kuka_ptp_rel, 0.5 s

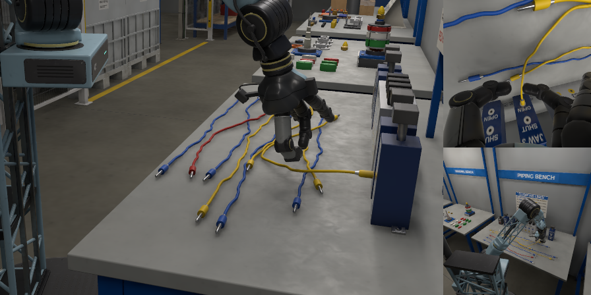R joints 60 39 26 112 -2 20 -99, 625 -375 917, 34 6 -94, 47 86 22, 19, tips 0 -23 158, 30 125 157, 0 20 160, -30 124 157. Torso joints 522. Base. Camera 368 -1426 1293, 9 94 -33, 100 -8 4

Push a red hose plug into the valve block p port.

PTP_REL {A1 -15.05, A2 -10.01, A3 -18.70, A4 17.22, A5 1.39, A6 -10.77, A7 27.65}
GRIP(19.1)
